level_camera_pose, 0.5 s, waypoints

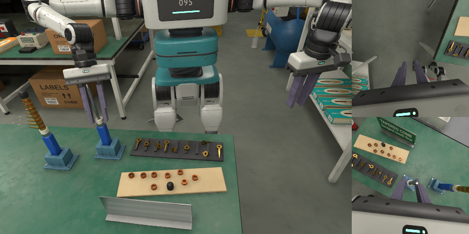R -276 429 560, 8 92 -39, -98 0 -20, 33. L 351 413 575, -3 99 10, -98 0 -22, 26. Base. Camera 590, -4 62 79, 100 6 0
R431607390508592461402500480033 L588603394497599510402500478026 B500500500

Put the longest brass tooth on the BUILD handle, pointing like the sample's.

R432603397508592461402500480033
